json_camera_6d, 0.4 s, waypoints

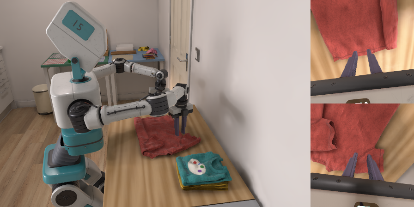R 139 161 1373, 2 90 43, 87 -23 45, 31. L 6 57 1606, -14 90 41, -98 -7 -17, 31. Base. Camera 795, -2 -90 -43
{"right": {"position": [0.139, 0.161, 1.373], "rotation": [-0.501, -0.365, 0.785, 0.865, -0.229, 0.446], "gripper": 0.031}, "left": {"position": [0.006, 0.057, 1.606], "rotation": [0.123, 0.424, -0.897, -0.983, -0.073, -0.169], "gripper": 0.031}, "base": [0.000, 0.000, 0.000]}

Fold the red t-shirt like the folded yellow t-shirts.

{"right": {"position": [0.187, 0.159, 1.379], "rotation": [-0.622, -0.324, 0.713, 0.782, -0.283, 0.555], "gripper": 0.031}, "left": {"position": [0.062, 0.056, 1.615], "rotation": [0.122, 0.426, -0.896, -0.992, 0.034, -0.119], "gripper": 0.034}, "base": [0.000, 0.000, 0.000]}
